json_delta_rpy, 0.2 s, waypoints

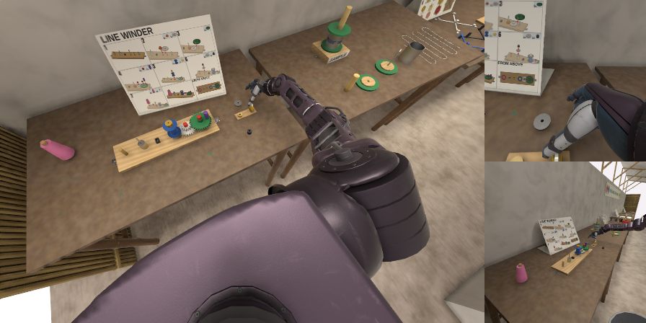R 599 -349 50, 25 56 -79, 92 -40 0, 59, tips 13 -10 103, 13 87 105, 5 37 63, -9 34 56, -18 33 50. Base. Head -30 66. Camera 103 -33 631, 35 -20 -91, -50 -87 0

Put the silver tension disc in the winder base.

{"arm": {"position": {"x": 3.6, "y": 9.9, "z": -0.9}, "rotation": {"roll": -0.6, "pitch": 0.1, "yaw": 0.4}, "grip": 0.53, "thumb": {"thumb_x": 0.1, "thumb_y": 11.1, "thumb_z": 1.0}, "index": {"index_x": 0.5, "index_y": -11.6, "index_z": 0.9}, "middle": {"middle_x": -0.3, "middle_y": 0.0, "middle_z": -0.4}, "ring": {"ring_x": 0.0, "ring_y": 0.0, "ring_z": -0.5}, "little": {"little_x": 0.2, "little_y": 0.0, "little_z": 0.1}}, "base": {"forward": 0.1, "left": 0.2, "turn_left": 0.0}}
